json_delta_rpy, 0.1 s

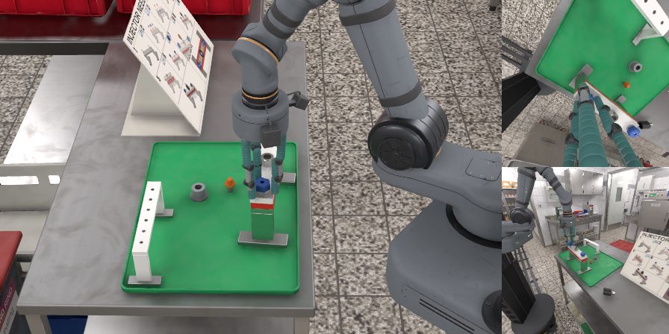R 475 97 150, 1 0 -100, 88 47 1, 37. Camera -259 906 1090, 53 -56 -63, -74 -67 -3

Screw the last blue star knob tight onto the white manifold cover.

{"arm": {"position": {"x": 0.2, "y": -0.8, "z": 0.0}, "rotation": {"roll": 0.0, "pitch": 0.0, "yaw": 5.2}, "grip": 0.14}}
